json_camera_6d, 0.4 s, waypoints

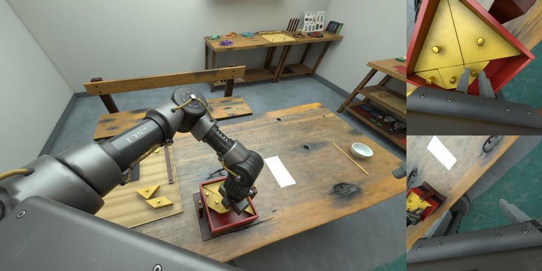R 549 106 360, 0 67 74, 96 20 -18, 110. L 110 291 618, 0 67 74, 61 59 -53, 21. Base. Head 16 48. Camera 1548, 0 -67 -74
{"right": {"position": [0.549, 0.106, 0.360], "rotation": [0.275, -0.714, 0.644, 0.961, 0.204, -0.184], "gripper": 0.110}, "left": {"position": [0.110, 0.291, 0.618], "rotation": [0.795, -0.452, 0.405, 0.607, 0.589, -0.534], "gripper": 0.021}, "base": [0.000, 0.000, 0.000], "head": [0.278, 0.837]}

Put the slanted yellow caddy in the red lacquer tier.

{"right": {"position": [0.548, 0.106, 0.360], "rotation": [0.275, -0.714, 0.644, 0.961, 0.204, -0.184], "gripper": 0.110}, "left": {"position": [0.094, 0.265, 0.608], "rotation": [0.766, -0.477, 0.430, 0.643, 0.569, -0.513], "gripper": 0.026}, "base": [0.000, 0.000, 0.000], "head": [0.278, 0.837]}
